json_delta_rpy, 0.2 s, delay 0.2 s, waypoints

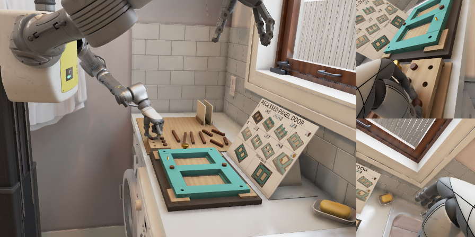R 626 -316 528, 0 0 -100, 99 -10 0, 104, tips 9 -10 133, 25 112 135, 7 113 135, -11 113 131. L 408 294 34, 0 0 -100, -80 60 0, 3, tips 17 -37 122, 19 -66 123, 7 -47 73, -11 -44 65. Base. Camera 423 -1147 560, 7 96 -28, 100 -6 5

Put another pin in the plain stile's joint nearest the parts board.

{"right": {"position": {"x": 0.0, "y": 0.4, "z": 0.0}}, "left": {"position": {"x": 7.1, "y": -3.6, "z": 43.0}, "rotation": {"roll": 0.4, "pitch": 0.4, "yaw": -0.2}, "grip": 0.00, "thumb": {"thumb_x": 0.7, "thumb_y": -4.4, "thumb_z": -1.4}, "index": {"index_x": 1.0, "index_y": 4.8, "index_z": -1.8}, "middle": {"middle_x": 0.0, "middle_y": -1.0, "middle_z": -3.8}, "ring": {"ring_x": 0.0, "ring_y": -1.0, "ring_z": -3.0}}, "base": {"forward": 0.0, "left": 0.2, "turn_left": 0.0}}
